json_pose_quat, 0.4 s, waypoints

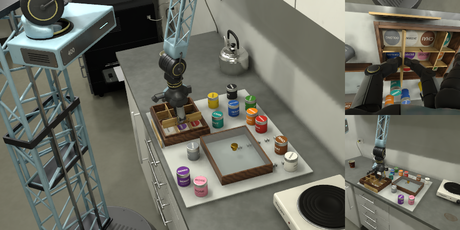R 359 296 90, -5 11 -99, -64 76 11, 0, tips 0 -11 175, 30 126 155, 0 9 177, -30 125 156. Base. Camera 1079 -1109 1204, -39 72 -57, 91 41 -10
{"arm": {"position": [0.359, 0.296, 0.090], "rotation": [0.003, 0.341, -0.938, -0.060], "gripper": 0.000, "thumb": [0.000, -0.011, 0.175], "index": [0.030, 0.126, 0.155], "middle": [0.000, 0.009, 0.177], "ring": [-0.030, 0.125, 0.156]}, "base": [0.000, 0.000, 0.000]}

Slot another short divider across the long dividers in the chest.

{"arm": {"position": [0.358, 0.297, 0.073], "rotation": [0.005, 0.343, -0.938, -0.056], "thumb": [0.000, 0.011, 0.163], "middle": [0.000, -0.025, 0.156]}}
